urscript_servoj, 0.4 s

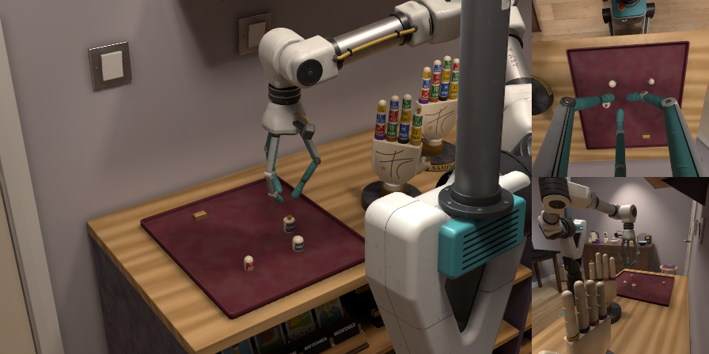R joints 124 37 -109 120 108 -79 23, 521 -96 139, 0 -1 -100, 58 81 0, 27, tips 0 -20 199, 17 10 199, -17 10 199. Torso joints 264. Base. Camera -454 647 873, 71 -51 -49, -59 -81 -1
servoj([2.1697, 0.6493, -1.9014, 2.1004, 1.8863, -1.3740, 0.4022])
rq_move(216)
set_thumb([0.000, -0.020, 0.199])
set_index([0.017, 0.010, 0.199])
set_middle([-0.017, 0.010, 0.199])
set_torso([0.264])
set_base([0.000, 0.000, 0.0000])

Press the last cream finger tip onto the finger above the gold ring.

servoj([2.0569, 0.4770, -1.8855, 2.0764, 1.7971, -1.2967, 0.2161])
